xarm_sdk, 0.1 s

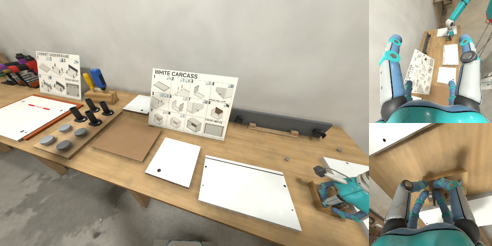R 290 -443 43, 1 -1 -100, 19 -98 1, 20, tips 0 -16 123, 17 0 123, 0 17 123, -17 0 123. L 448 192 603, 9 -88 -47, -89 -28 36, 126, tips 0 73 123, 73 0 123, 0 -73 123, -73 0 123. Base. Head 2 42. Camera 159 3 480, 74 3 -67, 3 -100 0
right.set_servo_cartesian([289.6, -442.6, 43.1, 179.6, -0.4, 10.9])
right.set_gripper_position(133)
right.move_thumb(0.0, -16.4, 122.8)
right.move_index(16.6, 0.0, 122.9)
right.move_middle(0.0, 16.7, 123.0)
right.move_ring(-16.5, 0.0, 122.8)
left.set_servo_cartesian([447.6, 192.3, 602.7, 142.8, -54.0, -41.3])
left.set_gripper_position(850)
left.move_thumb(0.0, 72.7, 123.1)
left.move_index(72.8, 0.0, 123.1)
left.move_middle(0.0, -72.8, 123.1)
left.move_ring(-72.8, 0.0, 123.1)
base.move(0.0, 0.0, 0.0)
head.move(2.0, 42.0)

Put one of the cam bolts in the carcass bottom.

right.set_servo_cartesian([289.2, -442.7, 46.3, 179.6, -0.3, 10.8])
right.set_gripper_position(142)
right.move_thumb(0.0, -17.1, 123.5)
right.move_index(16.9, 0.0, 123.0)
right.move_middle(0.0, 17.0, 122.9)
right.move_ring(-16.9, 0.0, 123.0)
left.set_servo_cartesian([448.4, 191.4, 602.7, 142.9, -54.0, -41.3])
base.move(0.1, 0.0, 0.0)
